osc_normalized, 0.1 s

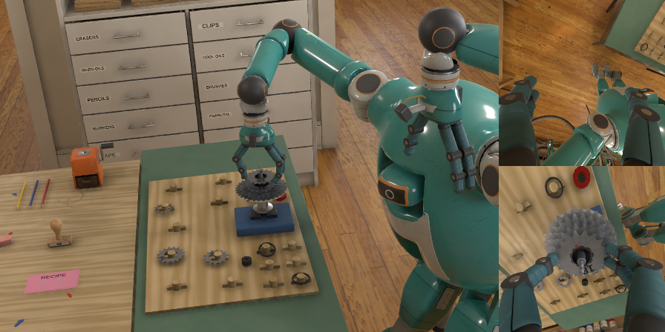R 339 -328 159, -2 0 -100, -76 65 1, 67, tips 0 -43 145, 12 41 146, -12 40 146. L 302 319 470, 0 0 -100, 0 -100 0, 126, tips 0 75 145, 12 -74 147, -12 -74 147. Base. Camera 1024 1226 1092, -34 -81 -47, -90 42 -7

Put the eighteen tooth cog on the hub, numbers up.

[0.000, -0.007, -0.003, 0.000, 0.000, 0.000, 0.18, 0.000, 0.000, 0.000, 0.000, 0.000, 0.000, 0.000, 0.000, 0.000, 0.000, 0.000, 0.000, 0.000, 0.000, 0.000, -1.00, 0.000, 0.000, 0.000, 0.000, 0.000, 0.000, 0.000, 0.000, 0.000, 0.000, 0.000, 0.000]
